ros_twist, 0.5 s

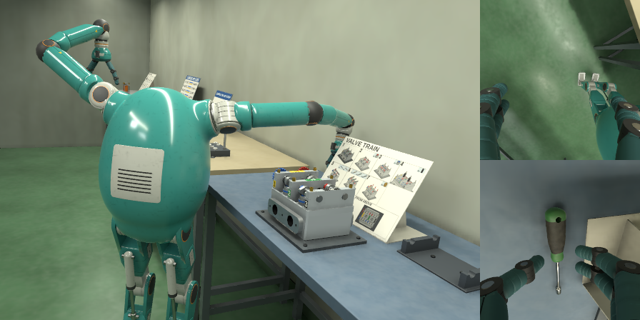R 341 -667 941, -25 10 -96, -80 -59 15, 39, tips 0 -29 144, 12 27 145, -12 27 146. L 337 429 1255, 0 0 -100, 0 -100 0, 126, tips 0 75 145, 12 -74 147, -12 -74 147. Base. Camera -1420 -556 1400, 96 17 -24, 19 -98 7

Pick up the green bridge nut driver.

right_twist: {linear: {x: 0.000, y: -0.003, z: -0.022}, angular: {x: 0.00, y: 0.01, z: 0.00}}
right_gripper: {position: 0.048}
right_thumb: {thumb_x: 0.000, thumb_y: -0.009, thumb_z: 0.003}
right_index: {index_x: 0.000, index_y: 0.010, index_z: 0.002}
right_middle: {middle_x: 0.000, middle_y: 0.012, middle_z: 0.002}
left_twist: {linear: {x: 0.000, y: 0.000, z: 0.000}, angular: {x: 0.00, y: 0.00, z: 0.00}}
left_gripper: {position: 0.126}
left_thumb: {thumb_x: 0.000, thumb_y: 0.000, thumb_z: 0.000}
left_index: {index_x: 0.000, index_y: 0.000, index_z: 0.000}
left_middle: {middle_x: 0.000, middle_y: 0.000, middle_z: 0.000}
cmd_vel: {linear: {x: 0.000, y: 0.000}, angular: {z: 0.000}}
